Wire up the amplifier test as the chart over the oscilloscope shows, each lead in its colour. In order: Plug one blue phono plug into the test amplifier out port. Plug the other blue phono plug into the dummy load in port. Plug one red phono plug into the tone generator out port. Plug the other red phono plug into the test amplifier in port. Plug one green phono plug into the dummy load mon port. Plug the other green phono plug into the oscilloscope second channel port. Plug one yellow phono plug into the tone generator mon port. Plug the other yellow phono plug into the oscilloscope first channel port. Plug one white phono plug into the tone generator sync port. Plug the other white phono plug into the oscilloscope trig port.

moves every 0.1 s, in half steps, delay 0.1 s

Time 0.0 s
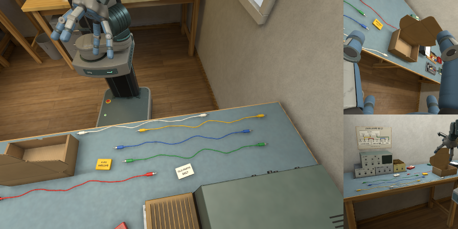C558 R425581368469563428405477521160t500407658i593500658m500593658r407500658e408541463

hold
R500494500
R500480500e500482500
R500466500e500464500
R500458500e500454500
R500464500e498460501
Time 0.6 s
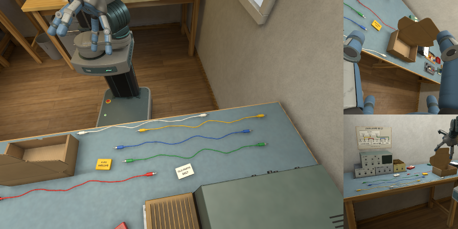C558 R425576368469563428405477522160t500407658i593500658m500593658r407500658e408538463

R500476500e498474501
hold
hold
hold
hold
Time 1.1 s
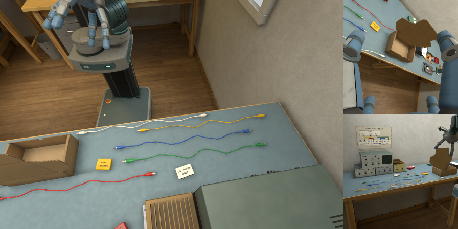C558 R425572368469563428405477521160t500407658i593500658m500593658r407500658e408532463

R495502494t500506500i494500500m500494500r506500500
R491506484501498502500t500512500i488500500m500488500r512500500
R485508477504492502500t500511500
R480510470507488502500t500511499i489500499m500489499r511500499
R477512470510482503500t500511500i489500500m500489500r511500500
R476512468511478504500t500511500i489500500m500489500r511500500
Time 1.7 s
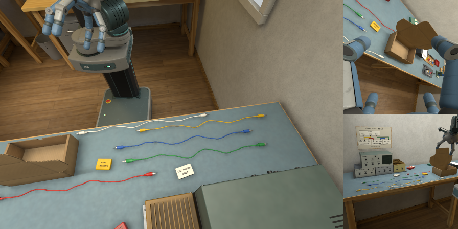C558 R423573364471564429404476516142t500420658i581500658m500581658r419500658e407534464

R473514465512472506500t500512500i488500500m500488500r512500500
R468516461513470507500t500511500i489500500m500489500r511500500
R462518461513468507500t500511500i489500500m500489500r511500500
R462518464513466507500t500512500i489500500m500489500r511500500
R460518468513466510500t500512500i489500500m500489500r511500500
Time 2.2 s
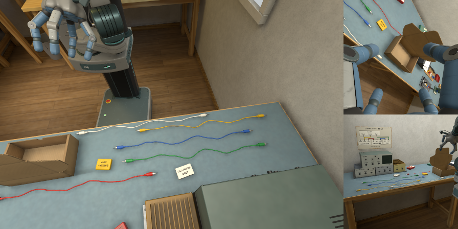C558 R415578354484571431405469490108t500438658i565500658m500565658r435500658e408544464

R457520470511468512500t500512500i489500500m500489500r511500500
R455522474511468512500t500512500i488500500m500488500r512500500
R453520478511470512500t500512500i488500500m500488500r512500500
R453518485510472510500t500512500i487500500m500487500r513500500
R460518490507476510500t500513500i487500500m500487500r513500500
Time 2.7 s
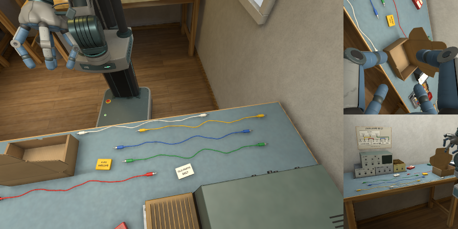C558 R405583347496577436417462459073t500456658i548500658m500548658r452500658e399553456

R464516495506478511500t500513500i487500500m500487500r513500500
R468514497504482509500t500513500i487500500m500487500r513500500
R469514499505486506500t500506500i487500500m500487500r513500500
R469514499504490505500t500505500i494500500m500494500r506500500
R476512501501494502500i494500500m500494500r506500500
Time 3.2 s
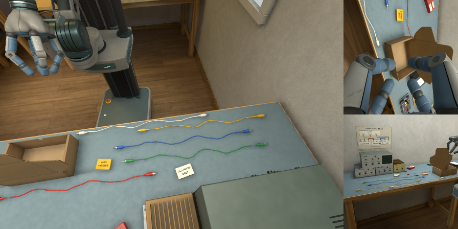C558 R396587346501580441429459443036t500475658i529500658m500529658r471500658e387556453

R484506502t500504499i496500498m500496498r504500498
R491502502500500500500t500508496i489500495m500489495r511500495
Rt500501500i498500500m500498500r502500500
Rt500498501
hold
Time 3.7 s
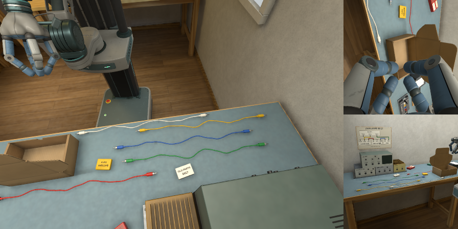C558 R392589346502581441431458440019t500481656i520500655m500520655r480500655e383556453

hold
B500500502
B500500510
B500500521
R502500499 B500500532
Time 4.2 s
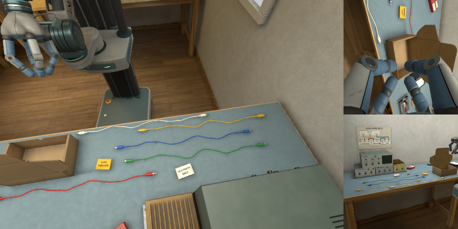C558 R393589346503581441432458440026t500478657i523500658m500523658r477500658e383556453

B500500541
B500500550
B500500558
R501500502 B500500565
R501500502500498500500 B500500570
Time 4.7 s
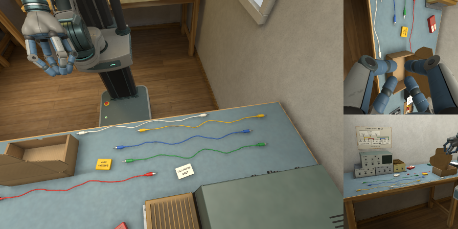C558 R411589348512581442443458429026t500478657i523500658m500523658r477500658e383556452

B500500574
R500500500 B500500577
B500500579
B500500579
B500500578
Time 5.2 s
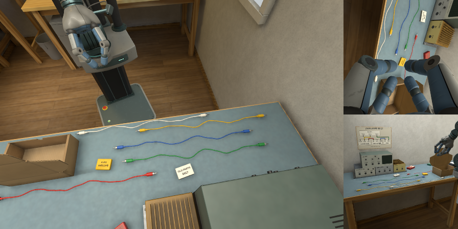C558 R440589359528581448466459416026t500478657i523500658m500523658r477500658e384556451

B500500575
B500500570
B500500564
B500500557
B500500549
